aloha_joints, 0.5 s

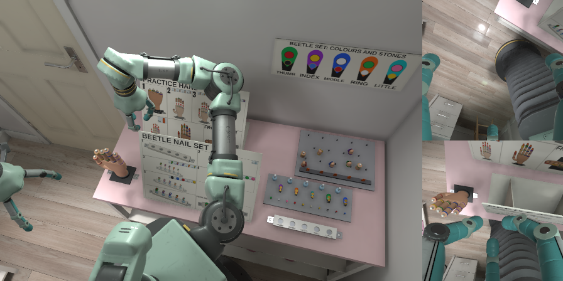R joints 107 49 -78 102 -125 138 -6, 463 -260 348, 3 5 -100, -98 -20 -4, 30, tips 0 -23 147, 20 11 146, -20 12 147. L joints 121 26 -90 96 -104 125 -61, 441 99 398, 0 0 -100, 0 -100 0, 142, tips 0 82 147, 71 -41 147, -71 -41 147. Torso joints 370. Base. Camera -131 -108 1149, 41 -28 -87, -68 -73 -8
[2.116, 0.458, -1.563, 1.682, -1.820, 2.185, -1.062, 1.00, 0.000, 0.082, 0.147, 0.071, -0.041, 0.147, -0.071, -0.041, 0.147, 1.872, 0.850, -1.370, 1.778, -2.183, 2.404, -0.111, 0.21, 0.000, -0.023, 0.147, 0.020, 0.011, 0.146, -0.020, 0.012, 0.147, 0.370, 0.000, 0.000, 0.000]

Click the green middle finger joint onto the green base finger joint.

[2.118, 0.457, -1.565, 1.677, -1.820, 2.187, -1.067, 1.00, 0.000, 0.082, 0.147, 0.071, -0.041, 0.147, -0.071, -0.041, 0.147, 2.000, 1.301, -1.452, 2.034, -2.204, 2.534, -0.243, 0.21, 0.000, -0.023, 0.146, 0.020, 0.011, 0.146, -0.020, 0.012, 0.147, 0.368, 0.000, 0.000, 0.000]
